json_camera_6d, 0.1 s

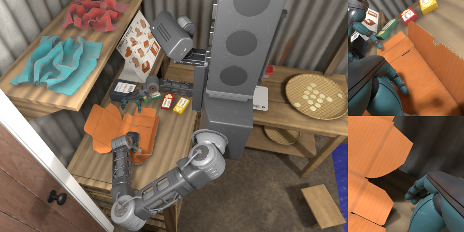R -252 -39 1498, -16 75 64, -98 -19 -2, 82, tips 15 -2 125, 21 96 125, 4 96 125, -12 97 121. L -206 163 1369, 2 60 80, -14 79 -59, 25, tips 17 -18 124, 16 -72 125, 6 -43 74, -10 -40 66. Base. Camera 1216, -2 -60 -80
{"right": {"position": [-0.252, -0.039, 1.498], "rotation": [-0.104, 0.632, -0.768, -0.982, -0.188, -0.022], "gripper": 0.082, "thumb": [0.015, -0.002, 0.125], "index": [0.021, 0.096, 0.125], "middle": [0.004, 0.096, 0.125], "ring": [-0.012, 0.097, 0.121]}, "left": {"position": [-0.206, 0.163, 1.369], "rotation": [0.990, 0.105, -0.097, -0.143, 0.795, -0.590], "gripper": 0.025, "thumb": [0.017, -0.018, 0.124], "index": [0.016, -0.072, 0.125], "middle": [0.006, -0.043, 0.074], "ring": [-0.010, -0.040, 0.066]}, "base": [0.000, 0.000, 0.000]}

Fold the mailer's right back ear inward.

{"right": {"position": [-0.251, -0.040, 1.498], "rotation": [-0.104, 0.632, -0.768, -0.982, -0.188, -0.021], "gripper": 0.083, "thumb": [0.015, -0.002, 0.125], "index": [0.022, 0.095, 0.125], "middle": [0.004, 0.095, 0.126], "ring": [-0.012, 0.097, 0.122]}, "left": {"position": [-0.204, 0.174, 1.378], "rotation": [0.990, 0.104, -0.098, -0.142, 0.796, -0.588], "gripper": 0.006, "thumb": [0.016, -0.031, 0.122], "index": [0.017, -0.062, 0.123], "middle": [0.006, -0.043, 0.072], "ring": [-0.010, -0.040, 0.063]}, "base": [0.000, 0.000, 0.000]}
